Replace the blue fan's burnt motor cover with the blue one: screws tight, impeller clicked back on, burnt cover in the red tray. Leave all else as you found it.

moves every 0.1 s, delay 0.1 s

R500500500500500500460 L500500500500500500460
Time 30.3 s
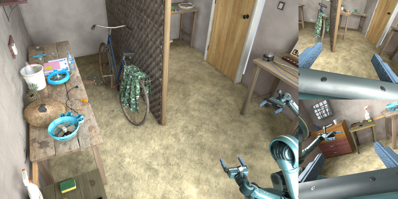C538 R711779568416507447448511584110e800812549 L623804479487507599599502513110e701817407

R498492500500501503460 L499495504503500500460
R495479500499501508460 L496486512508500500460
R493464500499502513460 L494477520514501500460
R491453501498504517460 L492470525519501500460
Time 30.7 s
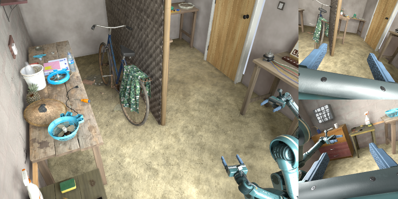C538 R709773568415500448448508585085e799812549 L622800483487499599599501513085e700818408

R491447500498505519463 L491466526521501500463
R492446500497505519500 L491464526521501500500
R494446499497504519500 L492463525521501499500
R497445499497504519500 L493462524522501499500
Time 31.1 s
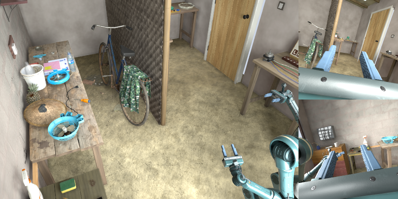C538 R706750569415476454453497588049e790813550 L618785494489469595599497510049e693827420

R499446498496504519500 L494460521522502499500
R502446497496503519500e470497499 L495458519521503498500
R504447496495502518500e469496499 L496457517521504497500
R507447496495502518500 L497456516521504497500
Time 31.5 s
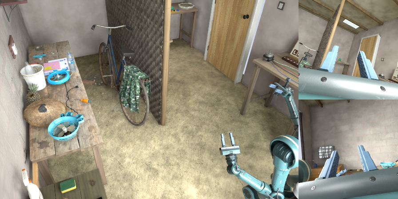C538 R705727567423451460460489591044e779811551 L616768503491441580599491504044e686833436

R509448494494502518500 L497454514521505496500
R511447493494501518500 L498452512521506495500
R513448492494500517500 L499451510522508495500
R515450491493499517500 L501450509522509495500
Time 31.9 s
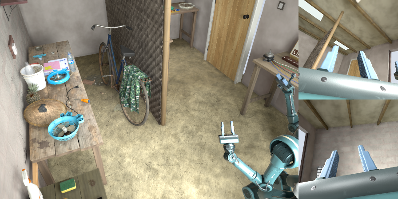C538 R709704565438429466465486593044e767808551 L615747509492420559598485492044e678835454

R516451489492498516500 L502448508521510495500
R517452488492497516500 L503446506520511494500
R518453486492497516500 L506445505519513494500
R519454485491496515500 L508445504518514495500
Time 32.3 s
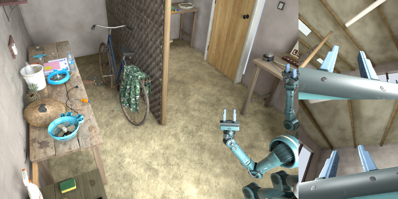C538 R716683560458413473465488593044e755801552 L616724512492406533594482471044e671831475

R518455482489494514500 L511446504517515495500
R516456481488493514500 L513447505515516495500
R509464485486494510500 L516448506512518495500
R498475492483494504500 L519449507509518496500
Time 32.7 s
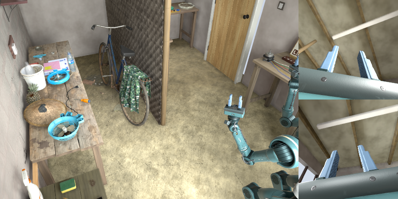C538 R723663552480403485459494591044e746792552 L621701514490401511583485446044e665821494

R489491505482497499500 L524452511506518496500
R481504518483501494500 L528455515503518496500
R476512525484504489500 L530460522499518497500
R476516527485506487500 L532466529494517497500
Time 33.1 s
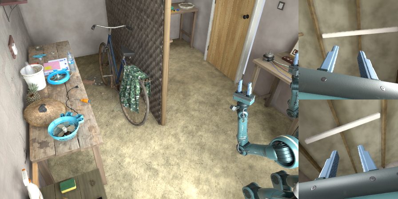C538 R717661556476403509458518589044e761781565 L632680519486401507564486425044e656809505

R478519527487507487500 L533476536488514497500
R479522527488508487500 L532486543484511498500
R480524526488508486500 L529497546480507499500
R482525526488508485500 L526506546479504501500
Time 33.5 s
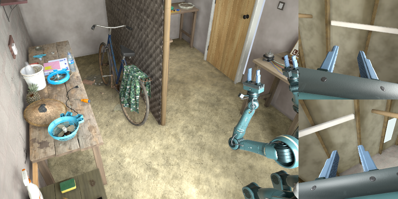C538 R708669567461413531473543587044e773775570 L647671535486405527548470417044e640797506

R483527525489508485500 L522512544478502502500
R486529525490508485500 L519517543478500502500
R488531525490509484500 L516522540478499503500
R490532524490509484500 L514526537478498504500
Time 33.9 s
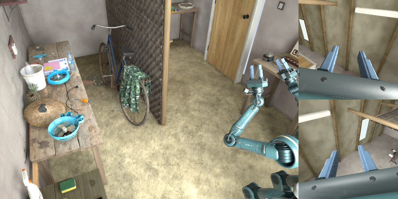C538 R702681578449430549495560580044e781771572 L656677553489418556547446430044e629787503

R491534523491508484500 L511529534478497504500
R493536523491508483500 L510531532478496505500
R496536522491508483500 L509534530478496506500
R499536520491508483500 L506536527478496506500
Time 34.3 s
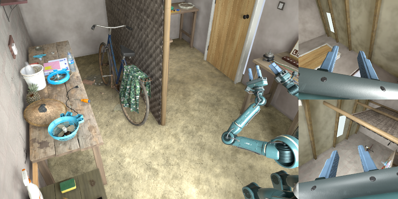C538 R699696589441451565521569570044e787768572 L662690568491439578555431453044e623780500

R500538520491508482500 L504538524478495507500
R502539519492508482500 L503540521478495508500
R505539517492507482500 L500541518478495508500
R507539515492506482500 L499542515478496508500
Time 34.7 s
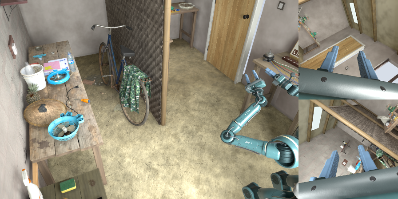C538 R700713597440476577546568557044e793766572 L663706577489466593566427481044e620775497

R509539514492506481500 L498543512478496508500
R511540513492506481500 L496544509478496509500
R513540511492506481500 L494544506478496509500
R515539509491506481500 L493544502478496509500e496496496
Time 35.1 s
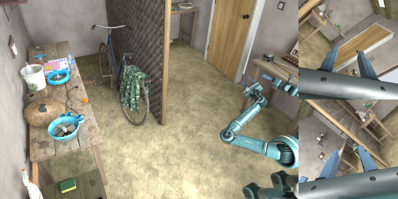C538 R705732603446505584571557542044e800764572 L661728583485499599577437511044e617770495

R517539507491505481500 L492543499478496509500e497497497
R518538506491504481500 L490543496478497509500
R520537504491504481500 L488542492478497509500
R523536502491503481500 L486540488478496509500
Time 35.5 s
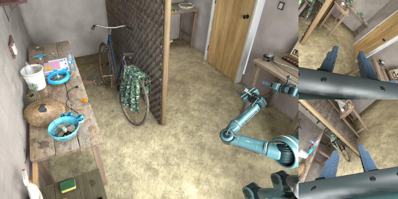C538 R713749605457531585587539530044e804763571 L657746581478528594583455533044e615768493

R525535500491503481500 L485538485478496509500
R526534499491503481500 L484537483478497509500
R526533498490502481500 L481537481478497508500
R527532497490501481500 L481536479478497507500
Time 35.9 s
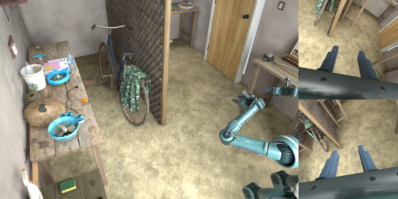C538 R723762605469550581595520524044e808762570 L651761575469549581586478546044e614767491

R525528497491501483500 L483531480480497506500
R521523497492501486500 L486525484483498505500
R514515498494501491500 L491516490489499503500
hold
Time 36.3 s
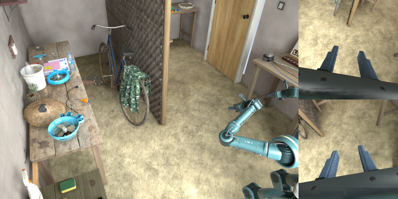C538 R732773603484566574598501521044e812762569 L644773567461566564585499553044e612766488

R501501500
L500500500
hold
B502500502
B507500507
L500500500 B515499515
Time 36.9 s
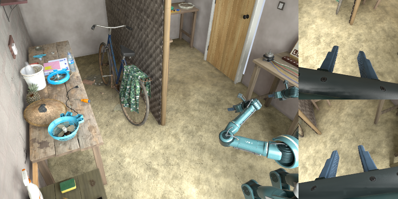C538 R733774603485567573598500521044e812762569 L643774567461567563585500553044e612766487

B523499523
B530499530
B536499537
B543499544
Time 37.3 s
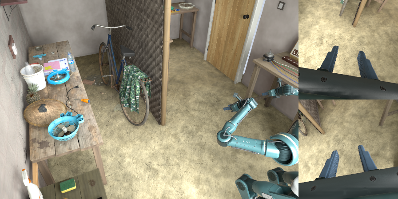C538 R721774611480567572596500527044e802762582 L634774569457567561581500558044e607766488

B549499550
B554500555
B558500560
B562500564
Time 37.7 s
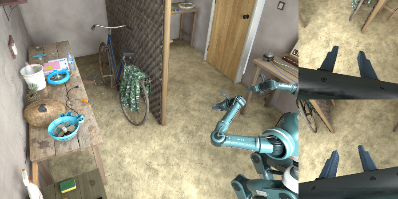C538 R692774626470567568591500541044e776762609 L611773571448567554572500569044e597766487

B566500568
B569501571
B572501573
B573501574
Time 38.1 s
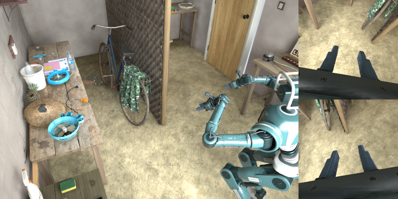C538 R648774639457567560581500558044e734762639 L581774569439567542557500582044e583766484

B573500574
B572500574
B571501573
B569501572
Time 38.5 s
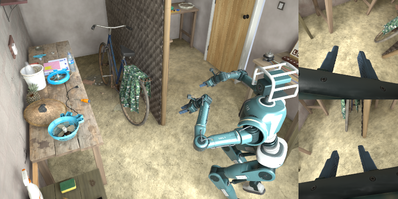C538 R598774643445567549566500575044e682762662 L547774560431567528537500593044e569766477

B567501569
B564500565
B560500560
B554499556
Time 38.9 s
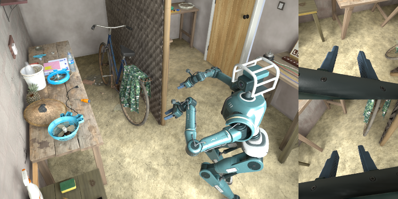C538 R551774636435567537549500587044e630762672 L519774545427567513517500599044e557766468

B549499551
B544499545
B538499538
B531499532
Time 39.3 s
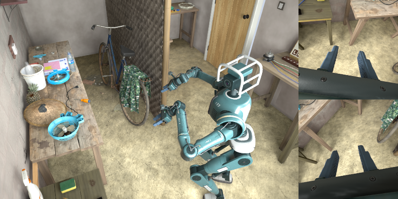C538 R518774625431567526535500594044e590762673 L500774530426567501502500600044e550766460

B523500525
B516500517
B509499509
B505499504
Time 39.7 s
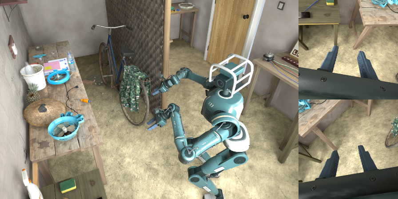C538 R502774617429567521528500596044e570762671 L492774521426567495494500600044e547766456

B506497503
B513495507
B522492512
B531489516
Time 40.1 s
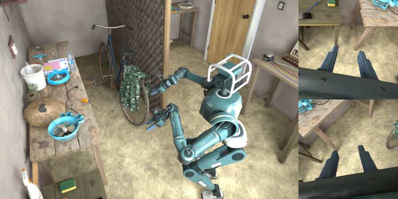C538 R497773617428567519526500597044e561762672 L489773520426567494492500600044e544766456

B538486520
B545484523
B550482526
B555480529
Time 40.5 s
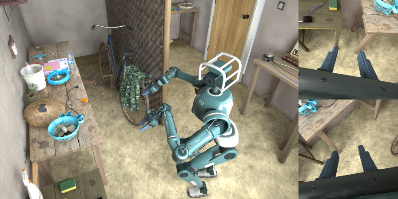C538 R480773617427567516521500598044e544762675 L477773520426567490487500599044e536766458

B559479531
B563478533
B565477534
B566477535
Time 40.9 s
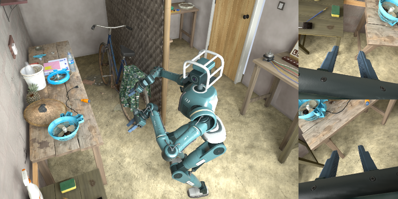C538 R446774613426567508511500599044e499762678 L453774516428567482476500597044e517766462

B567477535
B567477535
B565477534
B563478533
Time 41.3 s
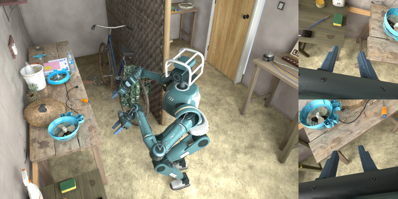C538 R417774607426567501501500600044e469762676 L433774511430567476467500595044e504766463

B560479532
B555480529
B550482526
B544484523
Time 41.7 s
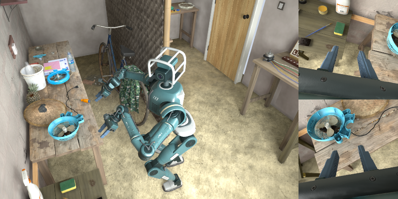C538 R388774598426567494492500600044e433762672 L413774504432567469458500591044e488766463

B538486520
B530489517
B523492513
B515494508
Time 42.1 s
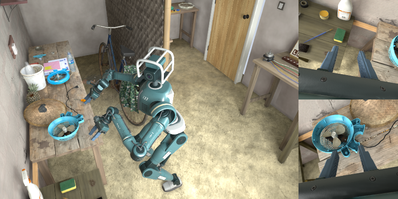C538 R370774591427567489486500599044e410762667 L400774499435567465453500588044e478766462

B508497504
B503498501
B502495502
B505490504
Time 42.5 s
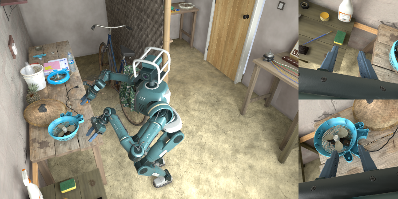C538 R365774589427567488484500599044e404762666 L397774497435567464451500587044e475766462

B509485506
B512481508
B514477510
B516473512
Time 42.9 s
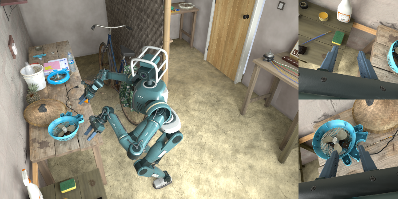C538 R359774591427567487482500598044e394762670 L393774500436567463450500586044e471766467

B518470513
B520467514
B522465515
B522464516
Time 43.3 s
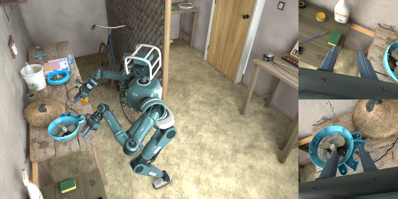C538 R349774594427567484479500598044e383762674 L386774505437567460447500585044e466766474

B522463517
B523463517
B523463516
B522464516
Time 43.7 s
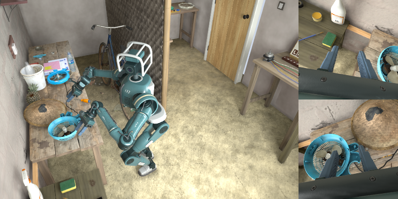C538 R334773598428567481474500597044e364762679 L376774511439567457443500582044e457766484

B521465515
B520467515
B519469513
B517473512
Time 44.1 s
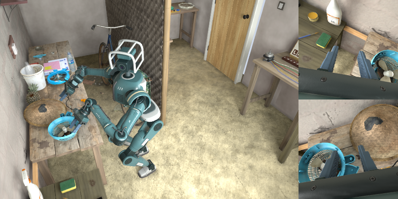C538 R320774601429567477469500595044e346762684 L366774516441567455439500579044e448766492

B514476511
B512480509
B509484507
B507489505
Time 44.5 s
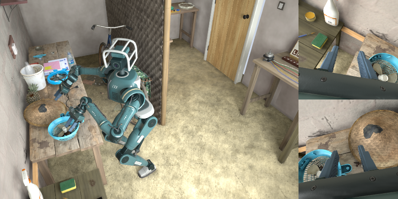C538 R310774603430567475466500594044e334762686 L358774519443567453436500577044e441766499

B504493503
hold
hold
hold
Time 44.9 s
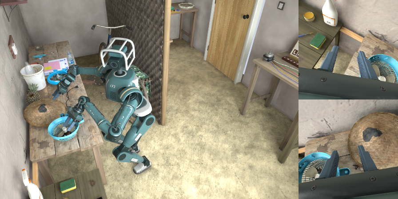C538 R307774604430567474465500594044e330762687 L356774520443567452436500576044e439766500

hold
hold
R504503493498504495503 L497504502506497500460
R508507486495508489500 L494508505513494500460
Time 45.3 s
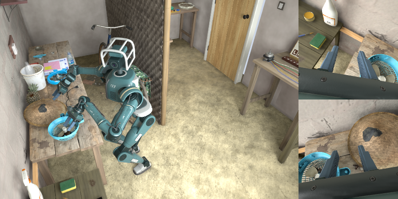C538 R307774604431567475466501594044e330762687 L356774520443567452435499576044e439766500

R512511479494512484500 L492512507518492500460
R514512475493516481500e498494466 L491514509522490499500
R516512472493518480500e498485468 L490515509523488498500
R516512473494519480500e500482470 L489515509523487498466e489508505
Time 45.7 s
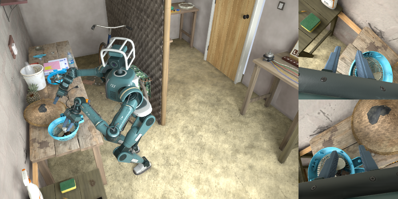C538 R312778594444580480488516598047e328762675 L352779523450580466425480564029e435769502

R516513474496519480500e502485470 L490516510522487496500e487508507
R516511473496520481500e504484470 L490512510521486496500e488500506
R516513473497520482500e505490469 L490515510521486494500e488501506
R516511473498521482500e507490468 L490513509521485494500
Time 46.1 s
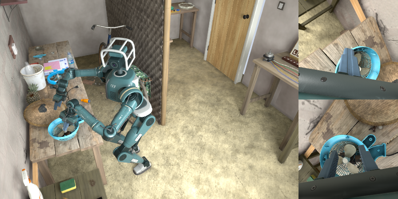C538 R319784582464592487522522595047e329755662 L348785528460591485413469538000e429771505

R516510474500521482500e509494466 L491513510520485493500
R516511474501521483500 L491513510519485491500e487501508
R516515474502521484500 L490513510518484490500e487493507
R515520475503521485500 L490512509518484490500e487496508
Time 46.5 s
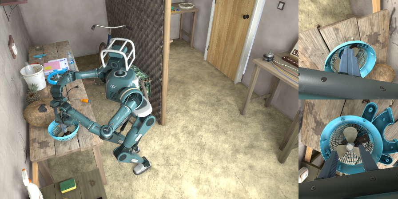C538 R326789569489599496559509580047e334753644 L344792533475597507403475505000e422772510

R510528482503515489500 L491513509517484488500
R506531489501508494500 L491512509516485487500
R502529496500504498500 L492510509513487489500
R501522499500501500500 L494508506510490492500
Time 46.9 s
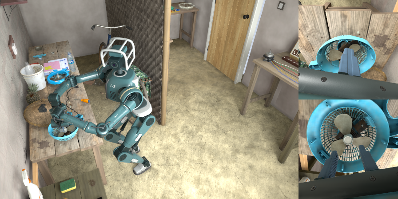C538 R329800564500600500571500570047e336758638 L340796536488596524402492481000e417772514

R500511500 L497504503505495495500
hold
R500500500 L500499500500500500500
R500500500
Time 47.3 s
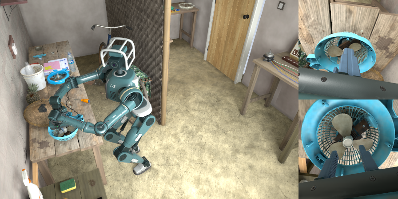C538 R329805564500600500571500570047e336761638 L339798537492595530403500474000e413773516

hold
hold
R500503500496500496500
R500506500493500492500
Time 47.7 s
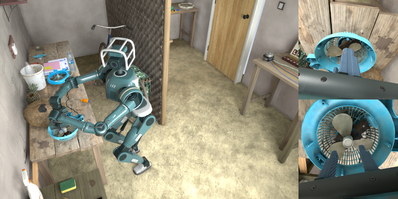C538 R330805564502600498571500570047e336762639 L339798537492595530403500474000e414773516

R499509500489500489500
R501510499487500487500
R500511500486500486500
R500511500486500485500
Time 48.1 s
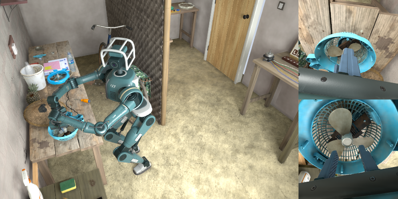C538 R330809564519596480571500570047e334770647 L339798537492595530403500474000e414773516

R500512500487500486500
R500513500488501488500
R500514500493501493500
R500513499497500497500
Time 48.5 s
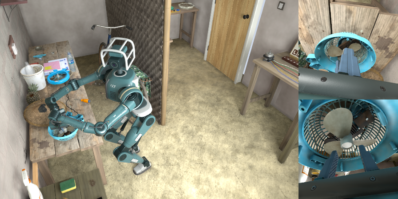C538 R329814564534587465572500570047e334778653 L339798537492595530403500474000e414773516

R500511499
R500509500
hold
hold
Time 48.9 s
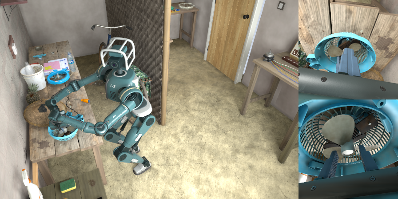C538 R330819564535586464572500570047e334781654 L339798537492595530403500474000e414773516

R500500500
hold
R500500500500500500460
R500500500500500500460
R500500500500500500460
hold
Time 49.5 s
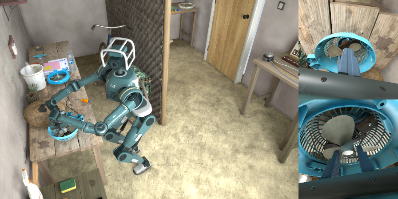C538 R330819564535586464572500570032e334781654 L339798537492595530403500474000e414773516

hold
hold
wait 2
R500500500500506500500 L496507510500499500500
R500500500501513500500 L491514520500498500500
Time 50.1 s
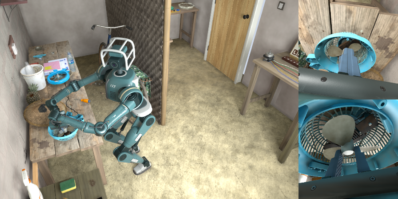C538 R330819563535586464572500570027e334781654 L339798537492595530403500474000e414773516

R500500500501518500500 L487521528500498500500
R500500500500522500500 L487525529500498500500
R500500500500524500500 L490528523500498500500
R500500500500523500500 L494527514
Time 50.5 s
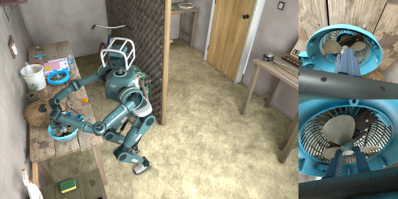C538 R329819563524587457587500549027e334783659 L335806548491595530404500472000e410777521

R500500500500520500500e498500510 L497524508
R500500500500515500500 L498522505
R500500500500508500500 L498519504
L499517504
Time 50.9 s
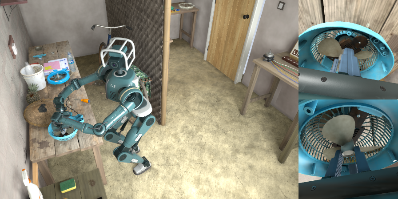C538 R329819563510587451598500520027e333784664 L333818552491595530404500471000e410784524

L499514505
L499513505
L498510505
L498506504
